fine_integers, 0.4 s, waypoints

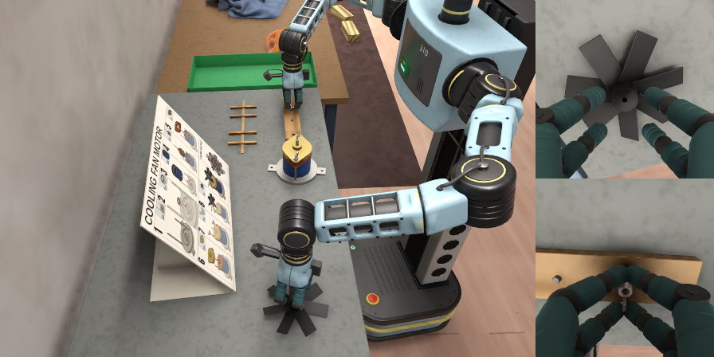R 372 -274 36, 0 0 -100, -8 -100 0, 0, tips 19 -4 130, 19 8 131, -19 6 131, -19 -8 131. L 512 425 63, 0 0 -100, -49 -87 0, 32, tips 19 24 131, 19 -24 131, -19 -24 131, -19 24 131. Base. Camera 623 884 866, -10 -70 -70, -99 17 -3
37192,-27412,3601,31377,-1210,-30,0,1875,-374,13039,1857,755,13052,-1857,602,13081,-1857,-777,13087,51174,42463,6268,-30347,7964,19,3192,1862,2401,13130,1857,-2411,13130,-1857,-2387,13117,-1857,2409,13129,0,0,0

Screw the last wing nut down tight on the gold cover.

37232,-27111,6287,31388,-934,-37,0,1848,95,12822,1857,-236,12633,-1857,-522,12505,-1857,414,12504,51165,42464,6276,-30349,7966,17,3192,1862,2380,13058,1857,-2378,13139,-1857,-2385,13142,-1857,2375,13139,23,-7,3
